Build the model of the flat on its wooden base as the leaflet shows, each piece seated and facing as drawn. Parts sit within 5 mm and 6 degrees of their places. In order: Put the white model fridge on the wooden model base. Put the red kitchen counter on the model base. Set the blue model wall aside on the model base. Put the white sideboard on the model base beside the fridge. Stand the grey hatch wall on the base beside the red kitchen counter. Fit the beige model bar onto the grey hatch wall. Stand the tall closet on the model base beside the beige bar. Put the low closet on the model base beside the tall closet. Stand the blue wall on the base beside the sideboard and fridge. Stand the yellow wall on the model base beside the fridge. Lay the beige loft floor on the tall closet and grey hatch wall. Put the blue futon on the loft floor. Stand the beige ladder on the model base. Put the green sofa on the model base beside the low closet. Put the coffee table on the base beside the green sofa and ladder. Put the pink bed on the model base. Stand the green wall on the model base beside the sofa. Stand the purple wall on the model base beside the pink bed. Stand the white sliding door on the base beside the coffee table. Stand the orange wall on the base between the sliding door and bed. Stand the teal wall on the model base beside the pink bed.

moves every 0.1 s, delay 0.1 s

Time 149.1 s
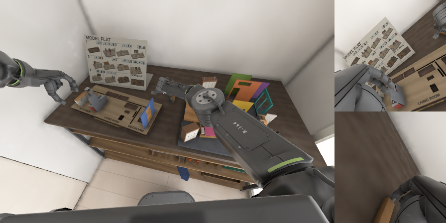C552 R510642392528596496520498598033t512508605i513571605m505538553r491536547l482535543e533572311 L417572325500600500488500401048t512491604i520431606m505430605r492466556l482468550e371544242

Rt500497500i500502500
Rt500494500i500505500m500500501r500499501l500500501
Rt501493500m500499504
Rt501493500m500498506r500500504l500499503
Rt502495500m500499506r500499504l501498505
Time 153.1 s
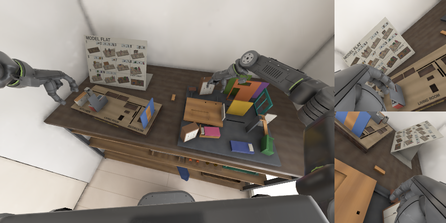C552 R563612378500600500411500545042t513502604i513577605m505536563r491534555l482533550e602559298 L417572325500600500488500401048t512491604i520431606m505430605r492466556l482468550e371544242

Rt500490499i505509499m500544537
Rt500493499i504506499m501544522
Rt500496499m501531506
Rm501515500
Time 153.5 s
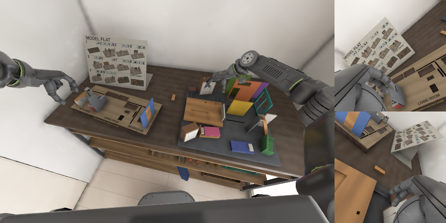C552 R563612378500600500411500545077t513491604i518588605m505575605r491534555l482533550e602559298 L417572325500600500488500401048t512491604i520431606m505430605r492466556l482468550e371544242

Ri501500500
R500498499t500502501i501497501m500497500
R500491499499500500500t500508501i500492501m500490500
R500485500t500512501i500487501m500489500e498492502
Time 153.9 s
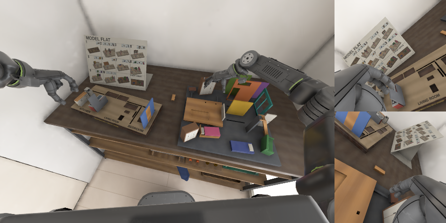C552 R563612378500600500411500545081t513490603i520588605m505588605r491534555l482533550e602559298 L417572325500600500488500401048t512491604i520431606m505430605r492466556l482468550e371544242

R500485500t500511501i500488500m500489500e498491503
Ri500489500m500488500
Rt500504499i500489500m500488500
Rt500504499i500489500m500488500
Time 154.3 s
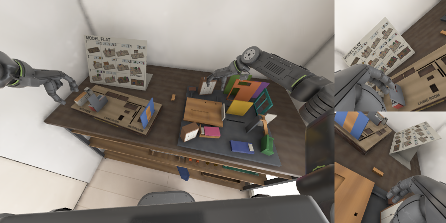C552 R563608378500600500411500545058t513503606i520573605m505573606r491534555l482533550e602557298 L417572325500600500488500401048t512491604i520431606m505430605r492466556l482468550e371544242

Rt500507499i500496500m500495500
Rt500509500i500495500m500496500
Rt500509500
Rt500501500m500497500
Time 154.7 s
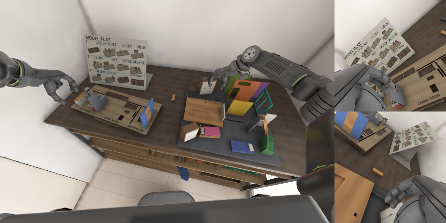C552 R563607378500600499411500545041t513510605i520564606m505563606r491534555l482533550e602556298 L417572325500600500488500401048t512491604i520431606m505430605r492466556l482468550e371544242

Rt500505499i500496499m500495499r500500499l500500499
Ri500500499m500500499r500500501l500500501 B500500501
Rt500505499i500499499m500499499r501500500l500500501 B501503510
Rt500502500i500502500m500502500r500500501 B503509527
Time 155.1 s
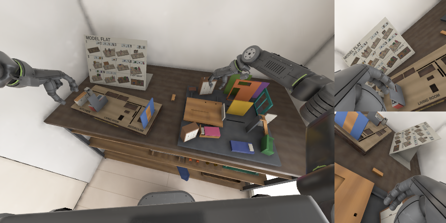C552 R563607378500600499411500545031t513516604i520559605m505559605r491534555l482533549e602556298 L417572325500600500488500401048t512491604i520431606m505430605r492466556l482468550e371544242

Ri500501501 B506515545
B507519557
B507520561
B506519557
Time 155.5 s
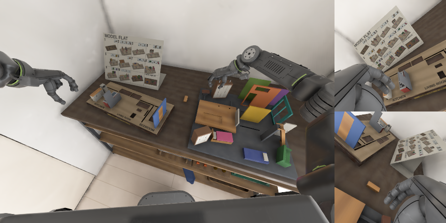C552 R563608378500600499411500545031t513518604i520561606m505561605r491534556l482533550e598556301 L417572325500600499489499401048t512491604i520431606m505430605r492466556l482468550e369544239

B505515545
R503499497 B503509527
hold
hold
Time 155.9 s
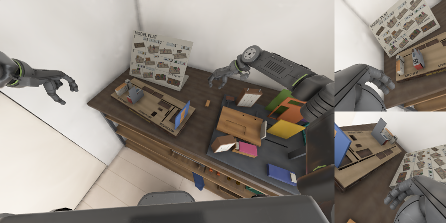C552 R564607378501600499411501545031t513518604i520561606m505561605r491534556l482533550e603556298 L417572325501600500488500401048t512491604i520431606m505430605r492466556l482468550e372544242

hold
hold
hold
R497510499
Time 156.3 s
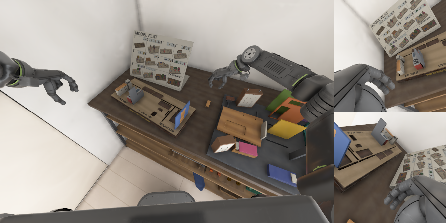C552 R563607378500600499411500545031t513518604i520561606m505561605r491534556l482533550e601556298 L417572325500600500488500401048t512491604i520431606m505430605r492466556l482468550e370544242

R496522500501500500500
R497536500
R498544500
R499548499
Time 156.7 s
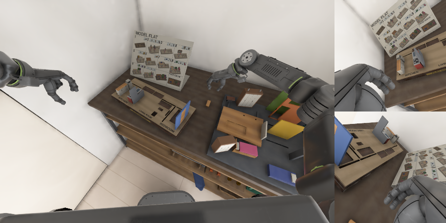C552 R563613378500600500411500545031t513518604i520561606m505561605r491534556l482533550e601559299 L417572325500600500488500401048t512491604i520431606m505430605r492466556l482468550e371544242

R499548499
R500544498
R501537498
R500525498
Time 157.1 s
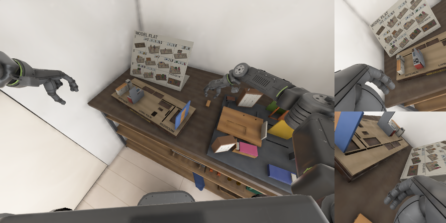C552 R562629378500600500411500545031t513518604i520561606m505561605r491534556l482533550e597568300 L417572325500600500488500401048t512491604i520431606m505430605r492466556l482468550e371544242

R500513499
hold
hold
hold
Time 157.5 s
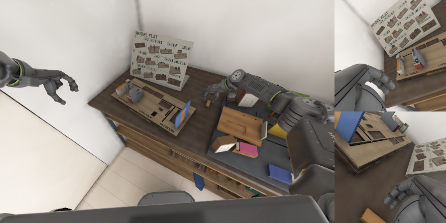C552 R562634378500600500411500545031t513518604i520561606m505561605r491534556l482533550e596570300 L417572325500600500488500401048t512491604i520431606m505430605r492466556l482468550e371544242

hold
R502507499500499500500e494501504
R503515499500498500500
R503520499500498500500
R502521499500498500500
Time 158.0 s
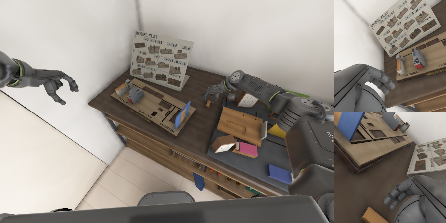C552 R563636379500600500410500544031t513518604i520561606m505561605r491534556l482533550e595570301 L417572325500600500488500401048t512491604i520431606m505430605r492466556l482468550e371544242

R501515499
hold
R501503499
Rt500502500i500496499m500498500
